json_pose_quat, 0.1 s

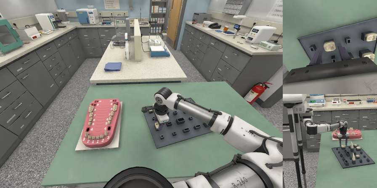R 599 -126 54, 0 0 -100, 98 20 0, 50. Base. Head -3 42. Camera 254 -5 609, 74 -5 -67, -6 -100 0
{"arm": {"position": [0.599, -0.126, 0.054], "rotation": [0.000, 0.631, 0.775, -0.001], "gripper": 0.050}, "base": [0.000, 0.000, 0.000], "head": [-0.061, 0.733]}

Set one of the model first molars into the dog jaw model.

{"arm": {"position": [0.599, -0.126, 0.044], "rotation": [0.001, 0.632, 0.775, -0.001]}, "head": [-0.060, 0.733]}
